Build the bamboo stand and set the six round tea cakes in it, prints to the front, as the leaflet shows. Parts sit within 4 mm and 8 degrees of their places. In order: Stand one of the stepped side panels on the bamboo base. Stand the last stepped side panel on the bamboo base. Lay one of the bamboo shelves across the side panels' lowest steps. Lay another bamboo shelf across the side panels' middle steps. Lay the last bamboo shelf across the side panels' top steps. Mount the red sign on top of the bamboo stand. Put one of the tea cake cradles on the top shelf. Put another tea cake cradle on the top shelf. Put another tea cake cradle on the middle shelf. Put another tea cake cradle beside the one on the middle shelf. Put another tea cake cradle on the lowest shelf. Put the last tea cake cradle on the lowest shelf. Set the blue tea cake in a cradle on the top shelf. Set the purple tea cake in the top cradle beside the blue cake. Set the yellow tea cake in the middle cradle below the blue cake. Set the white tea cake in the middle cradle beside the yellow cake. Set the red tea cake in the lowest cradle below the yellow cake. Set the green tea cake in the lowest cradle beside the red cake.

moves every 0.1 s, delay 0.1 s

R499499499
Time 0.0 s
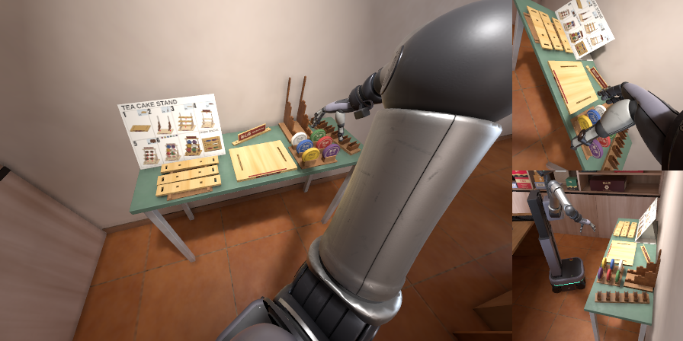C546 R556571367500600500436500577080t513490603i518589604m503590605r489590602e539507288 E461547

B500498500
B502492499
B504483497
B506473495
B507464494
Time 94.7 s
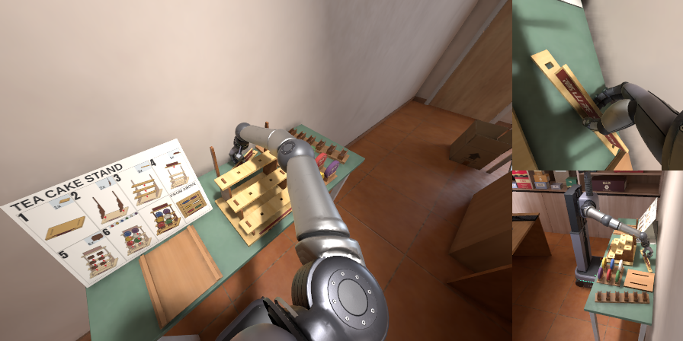C546 R482637398532595497417530548022t513522605i520557605m506557605r491534555e525566329 E461547

Rt500505500i500495500m500496500
Rt500505500i500495500m500495500
Rt500505500i500495500
Rt500505500i499494500m500495500
Rt500505500i499494500m500495500
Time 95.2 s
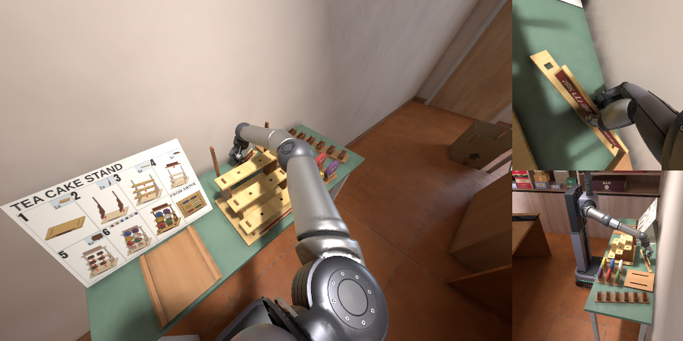C546 R481637398532595497417530548006t513530605i521549606m506549605r491534555e525566329 E461547

R500499498t500500499i500499499m500495500
Rt500503499i500497499m500499500
Rt500508498i499495499m499499499
Rt501513496i499494498m499498498r500500497
Rm500497498
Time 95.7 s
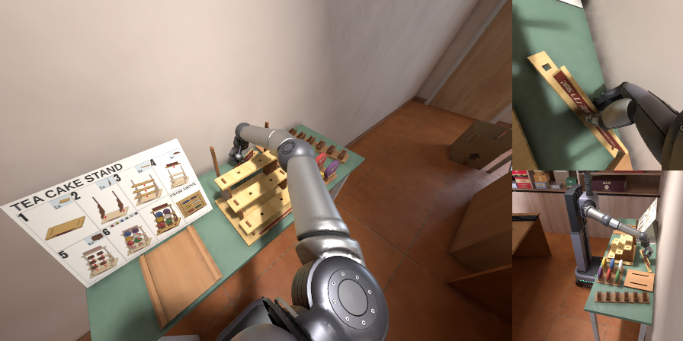C546 R481637397532595497417529548003t513531605i520546606m505546605r491534555e525566330 E461547

R500493499i498494497m500496498
R500480499r500500498
R501465498501502500500t501510497r500500498
R501451495501504501500e518474496
R501442492502506503500i499494498r500501498
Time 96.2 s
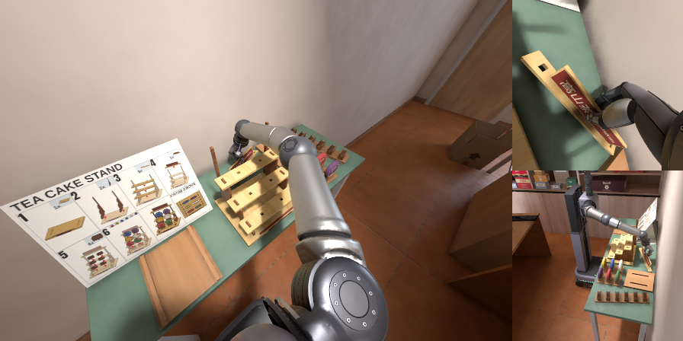C546 R482632397532595497417530548002t512532604i520546605m505547605r491534551e526563329 E461547

R501436490503507504500
R502434490503507504500
R502433489503508503500r500501498
R502433489503508503500
R501432489503508503500e514475489
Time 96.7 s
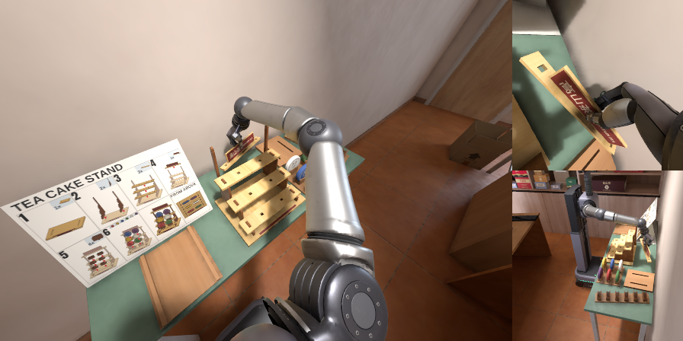C546 R482604394527596498422523558002t512532605i520546606m505547605r491535548e537547325 E461547

R501432489504508504500
R501432488504508504500
R502434486504508504500
R503435482503508503500
R504440473503508503500
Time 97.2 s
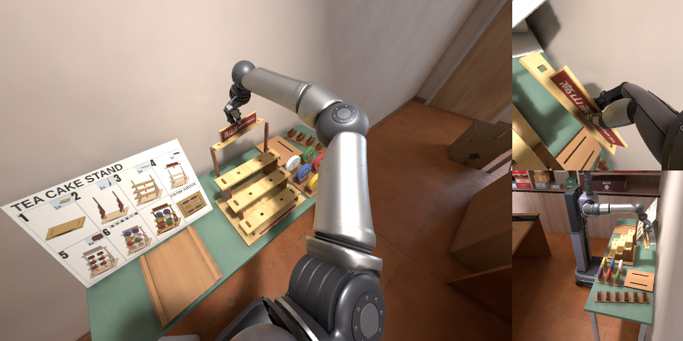C546 R483579390522598500427516567002t512532605i520546606m505547605r491536548e541539321 E461547

R505447463503508503500e523482482
R506460454503507504500
R507477449503507504500
R506497456502505503500
R504514471501503501500
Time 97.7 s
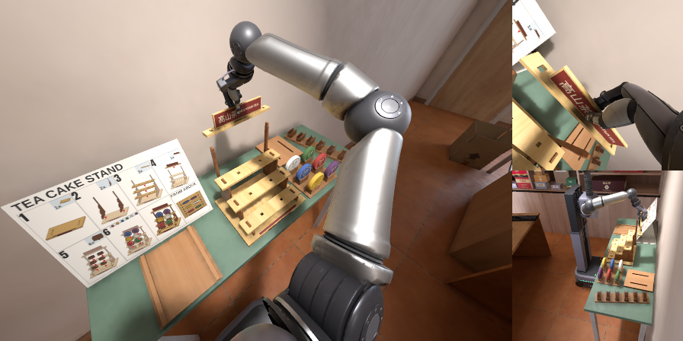C546 R485559375516599502435509575002t512532605i520546606m505547605r491536548e551532314 E461547

R501520486
R499515495
R499507498
hold
Rt503510497m500494497r500501499
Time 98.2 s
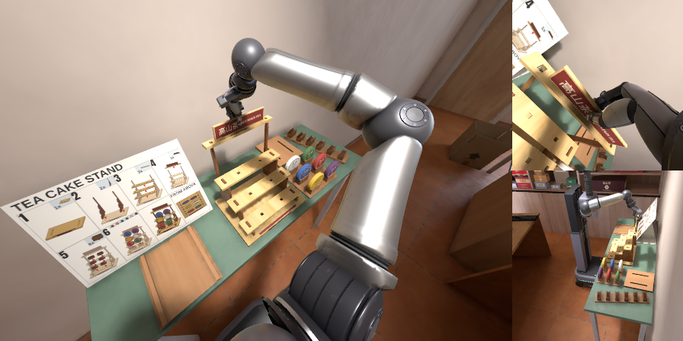C546 R486564368515599503437508577002t512532605i520546606m505547605r491536548e558534312 E461547

hold
hold
hold
hold
hold
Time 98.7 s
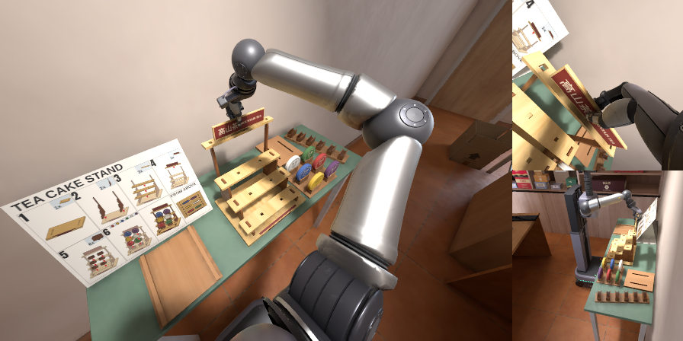C546 R486565368515599503437508577002t513532605i520546606m506547605r491537547e558534312 E461547

R499499499501503499500
R499500499502505498500
R499502499
R499504499502502498500
R500505499
R500506499
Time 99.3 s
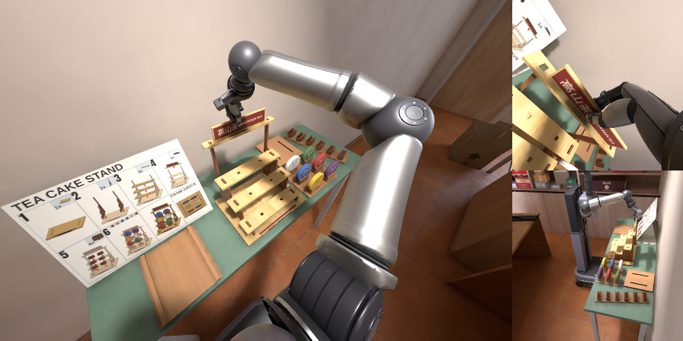C546 R486565368517598504440507580002t513532605i520546606m506547605r491537547e557533312 E461547

R499506499
R499507498
R499499499
hold
hold
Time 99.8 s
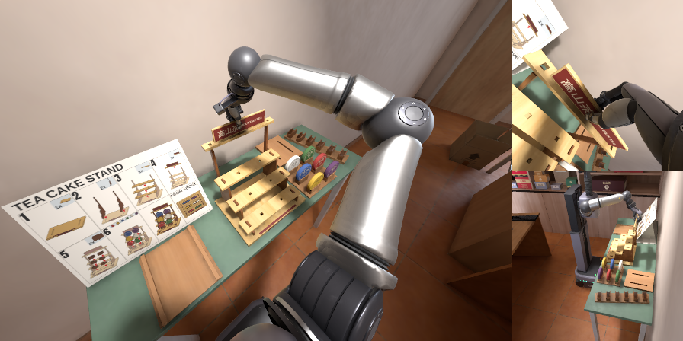C546 R486567368518598505440507580001t513532605i520546605m506546604r491537547e557533312 E461547

hold
hold
hold
hold
R500498499
hold
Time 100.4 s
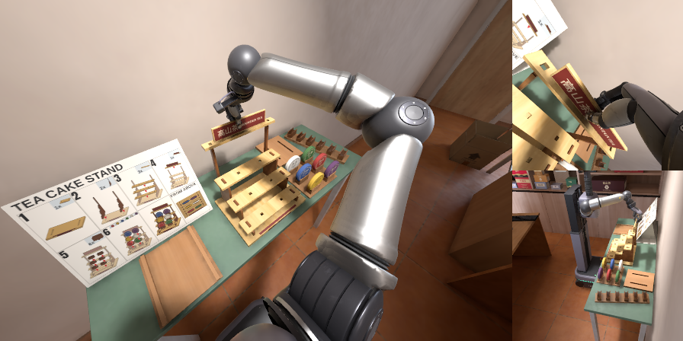C546 R486566368518598504440507580002t514531605i520546605m506546604r491537547e557533312 E461547

R500498498501499501500t500511496i499495498m499496498
R500499498502497502500
R500501499
R500503499
R500505499
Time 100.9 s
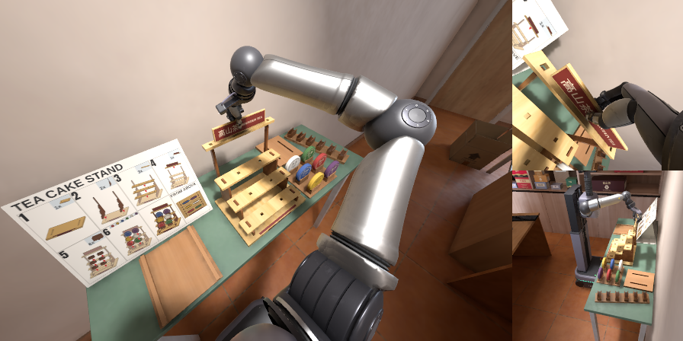C546 R486567368516598506438505578002t513532605i520546605m505546604r491537547e558534312 E461547

R499506499
R499507499
R500507499
R500507499
hold
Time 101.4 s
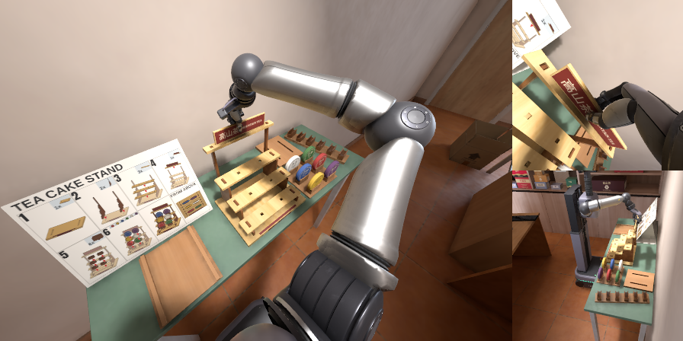C546 R486570368516598506438505578002t513532605i520546605m505546605r491537547e559535312 E461547

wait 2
R499501499t500506498i499497499m500498499
Rt500501500i500499500m500499500
Rt500499500i500501500m500501500
Rt500498500i500503500m500503500
Rt500497500i500504500m500504500
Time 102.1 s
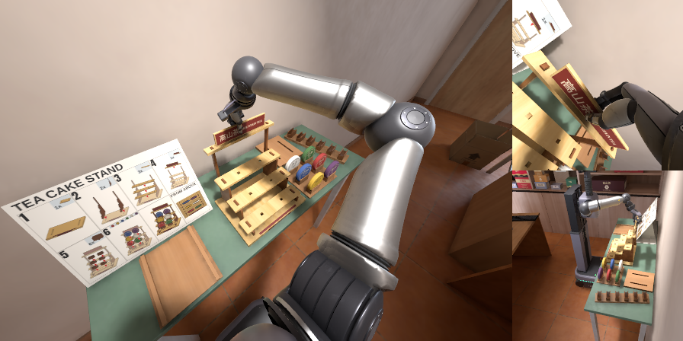C546 R486571368516598506438505578004t513530605i520547606m506547605r491537547e559535312 E461547

Rt500493500i500508500m500507500r500499502
Rt500493500i500508500m500507501r500499504
Rr500499504
Rr500499505
Rm500501500r500499504
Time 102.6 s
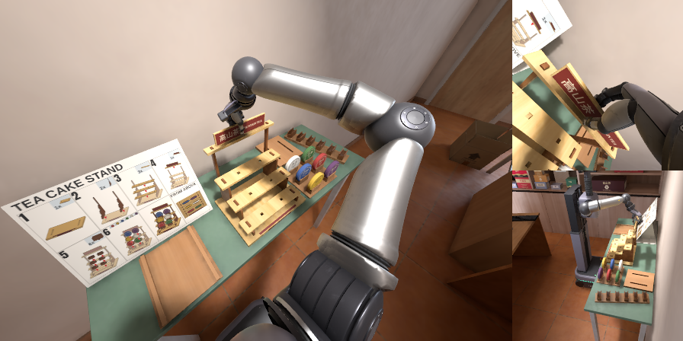C546 R486571368516598506438505578021t512522605i520556606m506556605r491535551e559535312 E461547

Rm500501500r500499504
hold
R500494499
R500484499
R500473498
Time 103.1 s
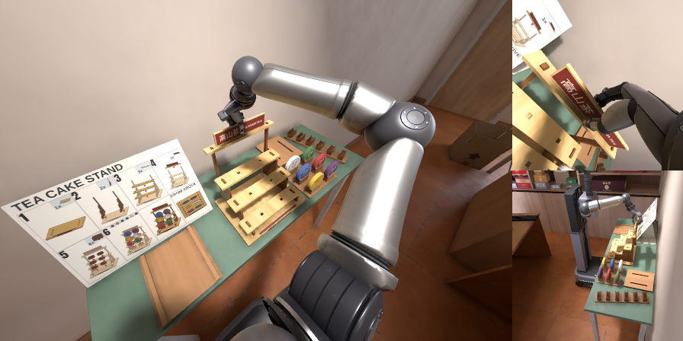C546 R486570368516598506438505578022t513522605i520557606m506556605r491534555e559535312 E461547

R500465498
R500465498
R499468499
R499476499
hold
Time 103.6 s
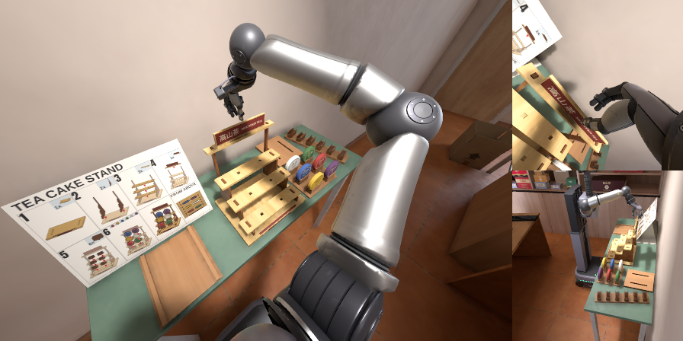C546 R486556368516598506438505578022t513522605i520557606m506556605r491534555e556530310 E461547

R500494499
hold
hold
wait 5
R498499500
hold
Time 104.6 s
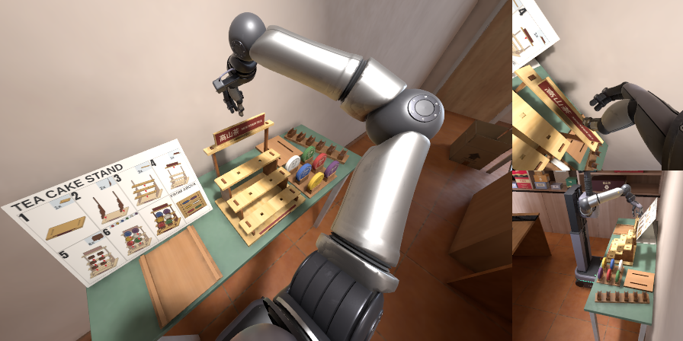C546 R486555368516598506438505578022t513522605i520557606m506556605r491534555e556529310 E461547

hold
hold
R500500499
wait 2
B500499500
B499494501
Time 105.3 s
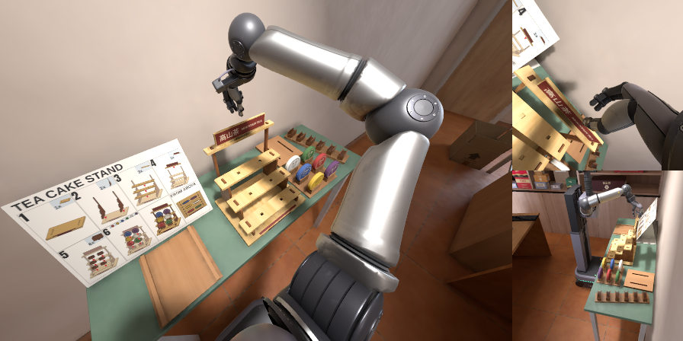C546 R486555368516598506438505578022t513522605i520557606m506556605r491534555e556529310 E461547

B497487503
B495479506
B493472508
B492465509
B491458510
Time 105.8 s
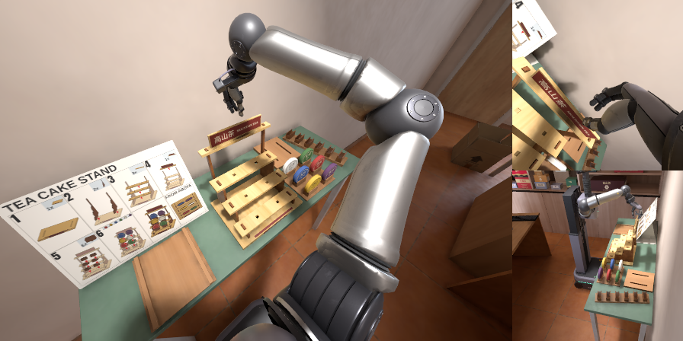C546 R486555368516598507438505578022t513522605i520557606m506556605r491534555e556529310 E461547

B490452512
B488447513
B487442515
B486438516
B486434517
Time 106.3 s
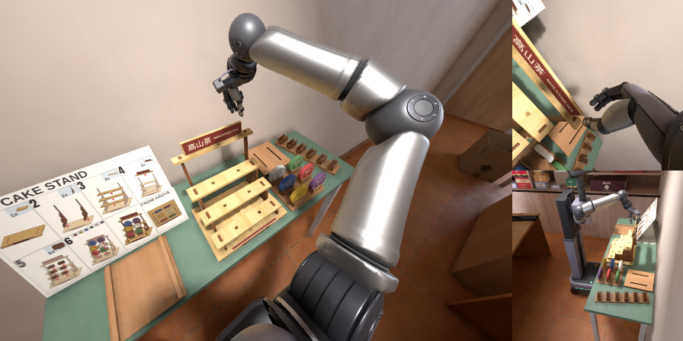C546 R486555368516598507438505578022t513522605i520557606m506556605r491534555e556529310 E461547

B485431517
B485428518
B484427518
B484427519
B484427519
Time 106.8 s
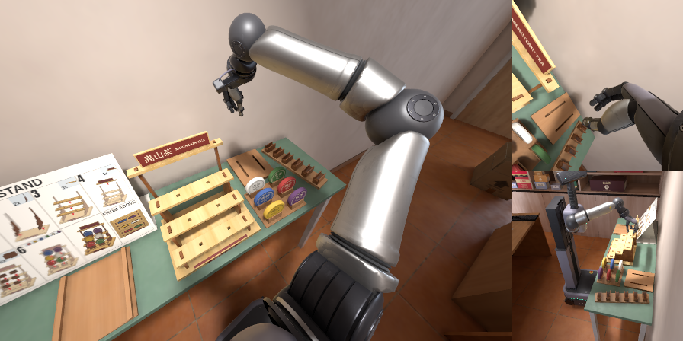C546 R486555368516598506438505578022t513522605i520557606m506556605r491534555e556529310 E461547

B484428518
B485430517
B485433517
B486435517
B487439516
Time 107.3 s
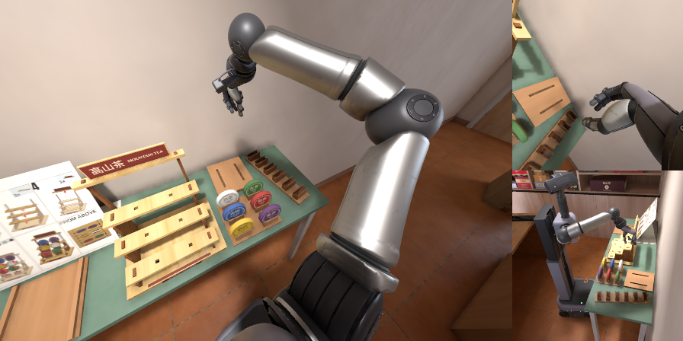C546 R486555368516598506438505578022t513522605i520557606m506556605r491534555e558529311 E461547

B488444514
B489450513
B490455511
B491461510
B493468508
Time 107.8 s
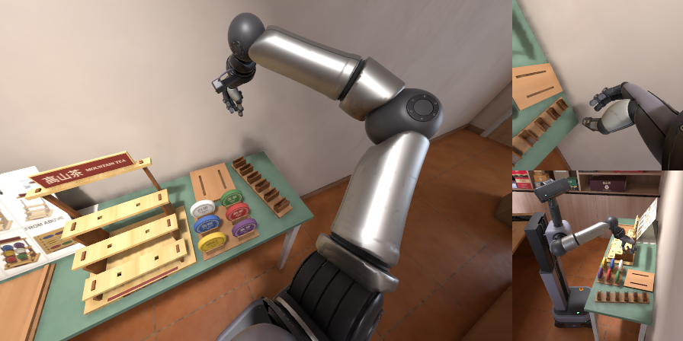C546 R486555368516598507438505578022t513522605i520557606m506556605r491534555e557529311 E461547

B494475506
B496482504
B497490503
hold
hold
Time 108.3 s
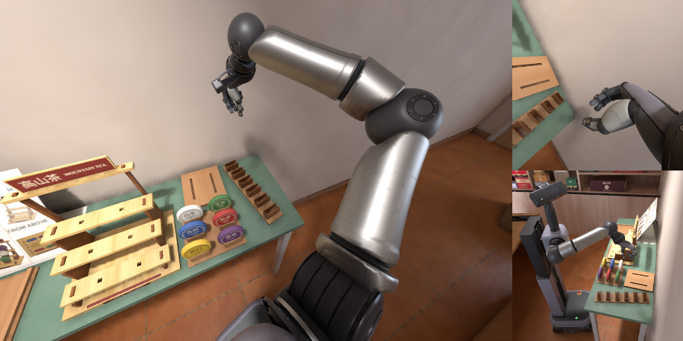C546 R486555368516599506438505578022t513522605i520557606m506556605r491534555e555529309 E461547

hold
hold
hold
R500501499
R499506498e500507500
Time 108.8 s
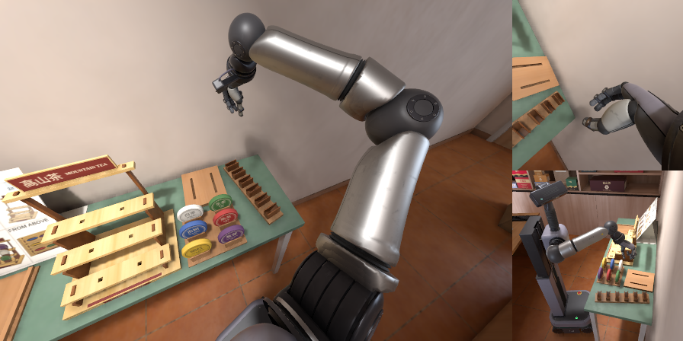C546 R486555368516598506438505578022t513522605i520557606m506556605r491534555e556529310 E461547

R499515498e500516500
R499524499e500525500
R499529500e501529500
R499529499e500529500
R499524499e500527500
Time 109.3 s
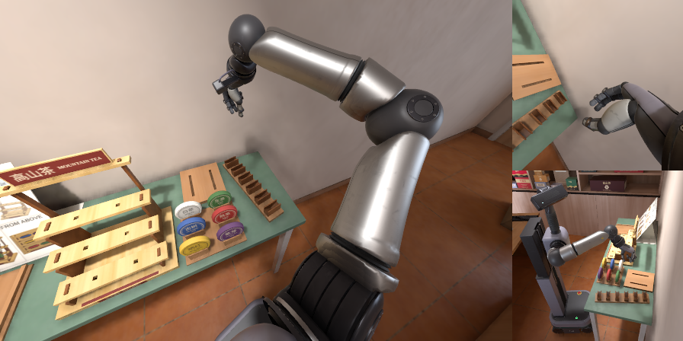C546 R486555368516598507438505578022t513522605i520557606m506556605r491534555e556531310 E461547

R499515498e500518500
hold
hold
hold
E504500
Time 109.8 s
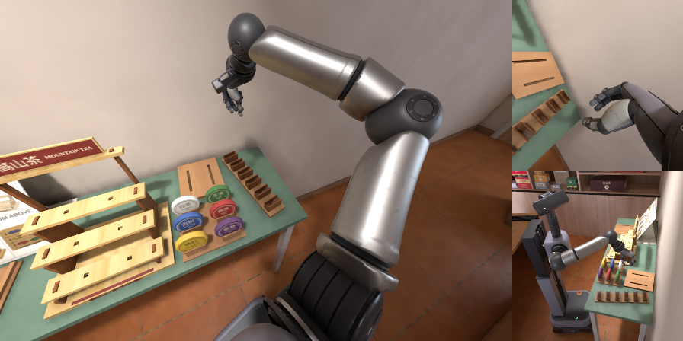C546 R486555368516598507438505578022t513522605i520557606m506556605r491534555e556529310 E461547

E524499
E555497
E587496
E607495
E608495
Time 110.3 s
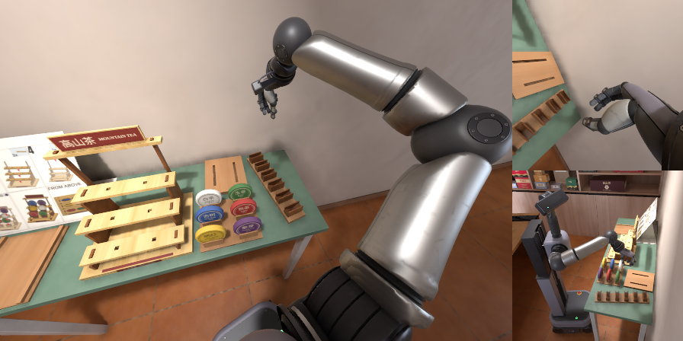C545 R518555367517598503458505590022t513522605i520557606m506556605r491534555e572530295 E474546

E588496
hold
hold
hold
hold
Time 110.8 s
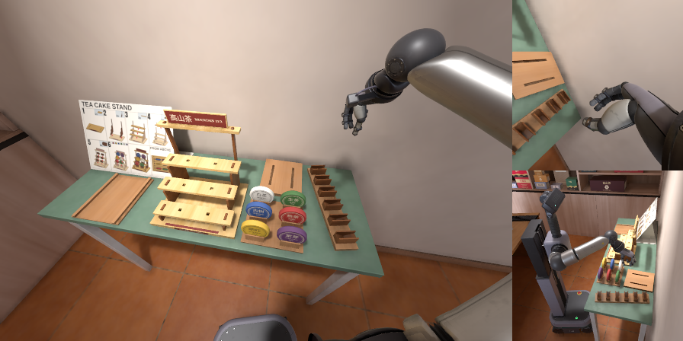C544 R566556352517598496493505600022t513522605i520557606m506556605r491534555e591530265 E495545

hold
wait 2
R500506494501495499500t500495500i500505500m500505500e510512496
R500514487502489498500t500487500i500513500m500513500e520525492
R501523479503483498500t500480500i500520500m500520500e530541488
R502528475504480497500t500477500i500522500m500523500e533551485
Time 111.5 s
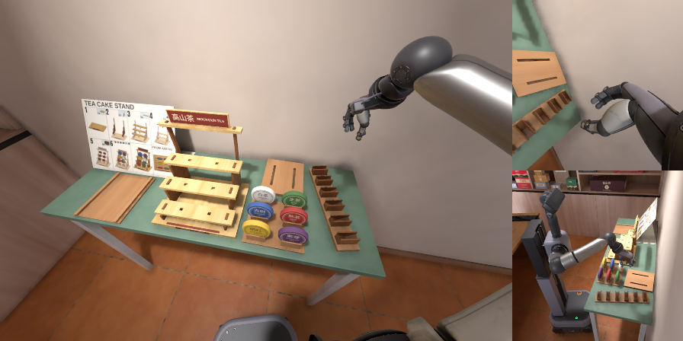C544 R566558350518598499486504599039t512514605i520565606m506565606r491534555e594533264 E495545

R501531473505478497500e531557484
R501531472505477497500e527560482
R501531472505477497500e521558481
R503531472505477496500
R503532472505477496500
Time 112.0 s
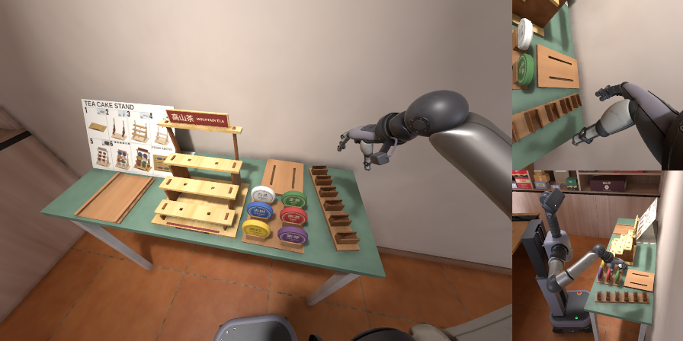C544 R567571339521597513455498589077t512495605i520584606m506585606r491534555e606556257 E495545

R502531472505477496500
R501531472504477497500
R501532473504477497500
R502532473504477497500
R502532473505477497500
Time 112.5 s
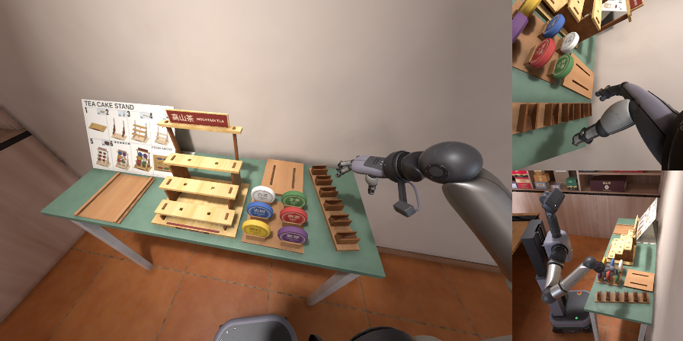C544 R569586327519594528425495566077t512494605i520584606m506585606r491534555e609581243 E495545

R502532473505477496500
R502532473505477496500
R502532473504477496500
R503532472504476497500
R503531473504476497500e482532473
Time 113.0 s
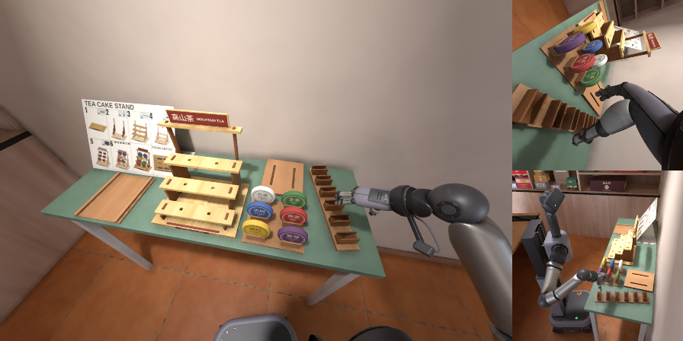C544 R570599317513591539409495541077t512494605i520584606m506585606r491534555e605595233 E495545

R503531473505477496500e481529474
R502531474505477496500e481525476
R502530475504478496500
R502526478504481497500
R502520483503485498500
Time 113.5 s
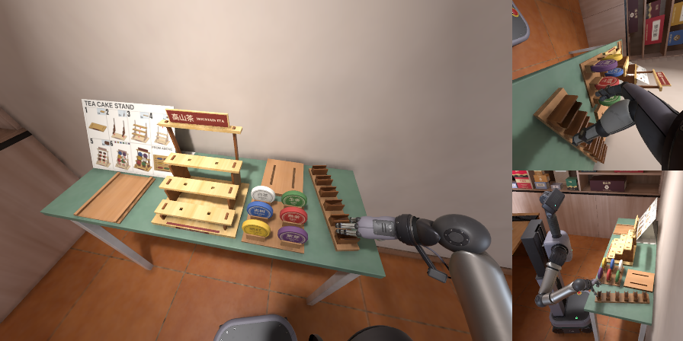C544 R571611306503588548400498508077t512494605i520584606m506585606r491534555e597607222 E495545

R501512490502491499500
hold
R499502499
hold
hold
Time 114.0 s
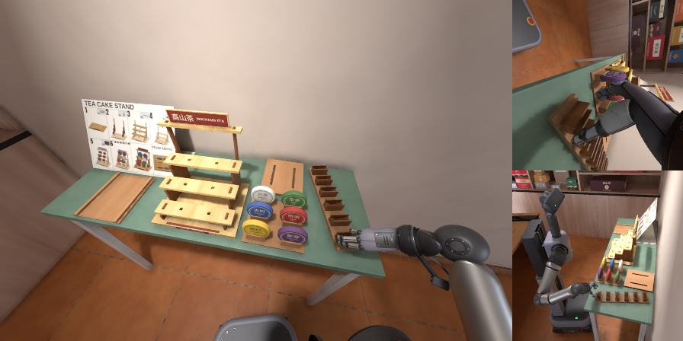C544 R571616302498586551400499497077t512494605i520584606m506585606r491534555e594609218 E495545

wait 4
R499499501
hold
hold
R499500501
hold
hold
R499514509t500504500i500496500m500496500e505492499
R499527516500499499500e507490501
R500530517t500504500i500497500m500496500
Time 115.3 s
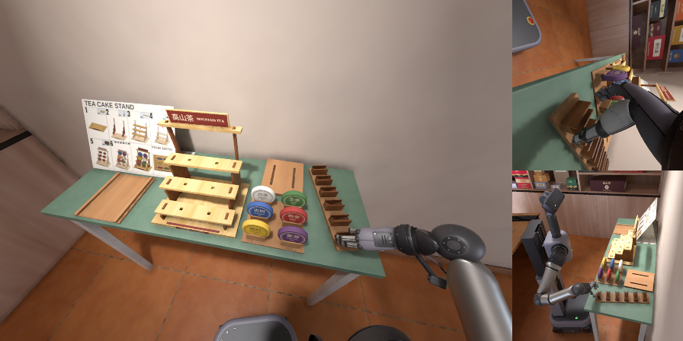C544 R571620305498586550400500497071t513498605i520581606m506582605r491534555e596607218 E495545

R499521512t500503500i500497500m500496500
R499511506500500500500t500503500i500497500m500495500
Rt500503500i500497500m500495500
Rt500503500i500497500m500495500
Rt500503500i500497500m500495500
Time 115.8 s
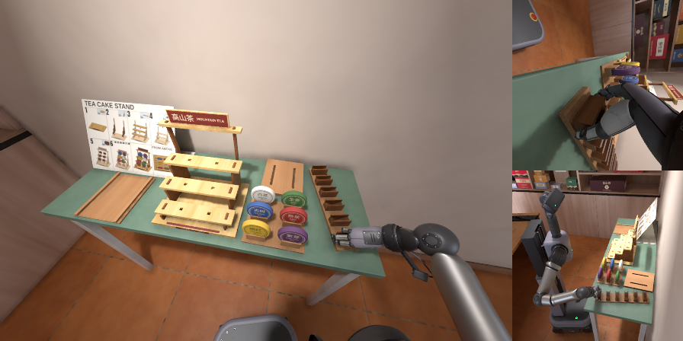C544 R571625308498586550400500497062t513502605i520577606m506576605r491534555e596606219 E495545

Rt500503500i500497500m500495500
Rt500500499i500497500m500500499
Rt500498500i500497500m500501500
Rt499500500i500502500m500499500
Rt500515500i499495500m500492499r500500499
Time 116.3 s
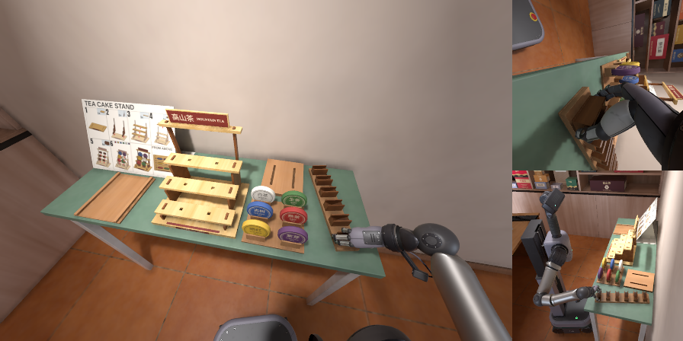C544 R571625308498586550400500497059t513502605i520574606m506574605r491534555e596606219 E495545

R499497501t502531496i499487499m499485497r500500497
R499486501t503540491i499481498m499480495
R497472502t503538491r500500498
R487463505500501500500t503539490i499480497m500478495r500500498
R475459510r500500498e514486523
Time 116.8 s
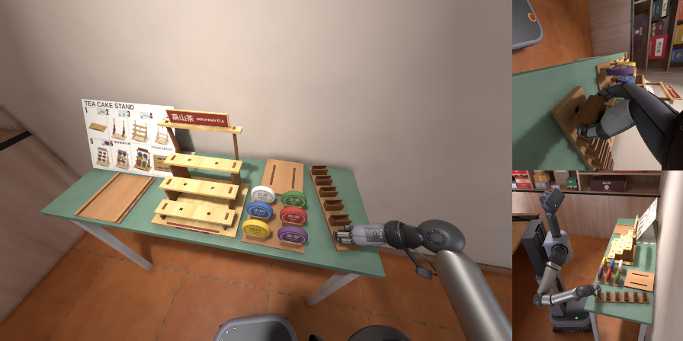C544 R570618309499586550400500497054t513506605i520573606m505573605r491534552e598604221 E495545

R462457516500502500500r500500498e517480532
R454456520500502500500e520472539
R450455521500503500500r500501498
R449455521500503500500
R448456522500503500500
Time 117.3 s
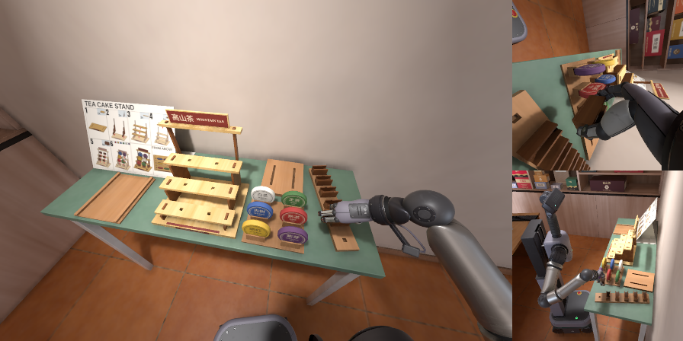C544 R555602315500587550400500500054t513506605i520572605m506572605r491535549e605595233 E495545

R446459523r500501498
R443463524501502501500
R441467525501503501500
R439473526501503501500
R437479527500503500500
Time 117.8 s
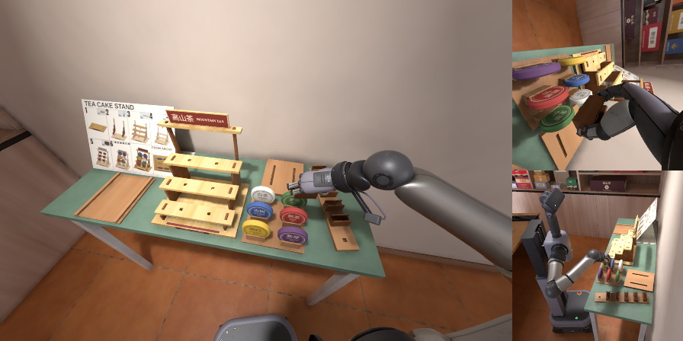C544 R529585326503587550400500505054t513506605i520572605m506572605r491536547e606557258 E495545

R435486528500503500500
R433491528
R433495528501502501500
R433496528501502501500
R433497528501503501500
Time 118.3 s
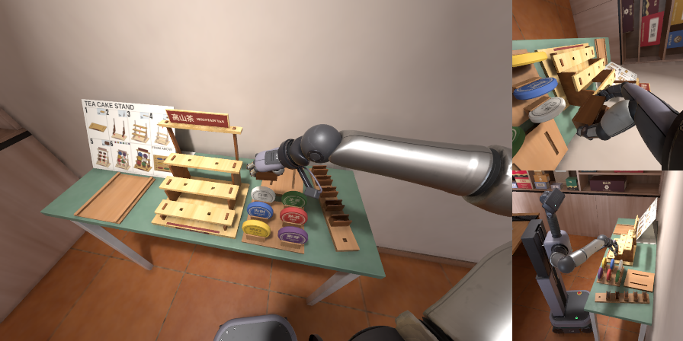C544 R505581336505587549400501508054t513506605i520572605m506572605r491536547e590535273 E495545

R432496528
R432497528501502501500
R433497528501502501500
R434497528501503501500e435501527
R434496528e436508525
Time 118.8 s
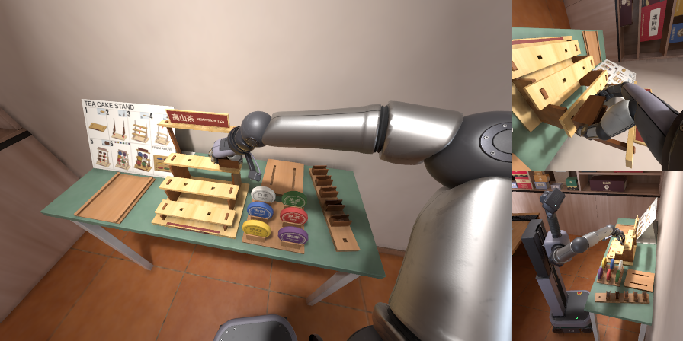C544 R477580348506587549401501512054t513506605i520572605m506572605r491536547e562525287 E495545

R433496528501503501500e435515523
R434496528
R437498527500503500500
R444502524
R460513517
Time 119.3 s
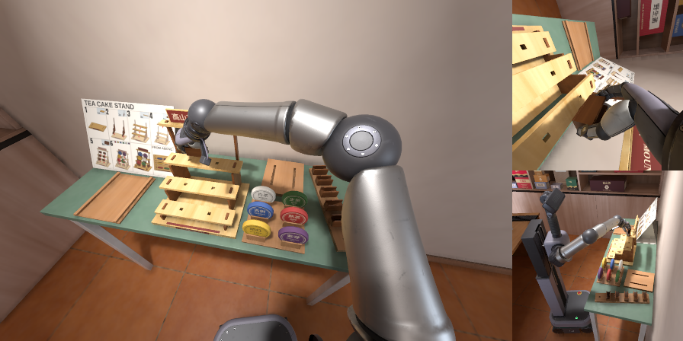C544 R450579359508587549401501516054t513506605i520572605m506572605r491536547e535530296 E495545

R477521510501501501500
R492519504
R498510501
hold
hold
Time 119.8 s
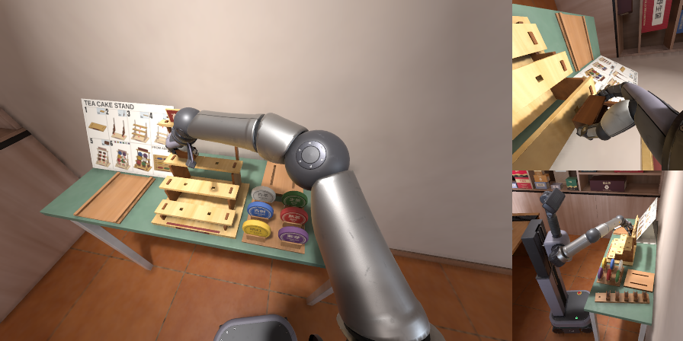C544 R442585363508587549401500517054t513506605i520572605m506572605r491536547e523537298 E495545

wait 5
R501499499
hold
hold
hold
hold
R500500498
R500502498
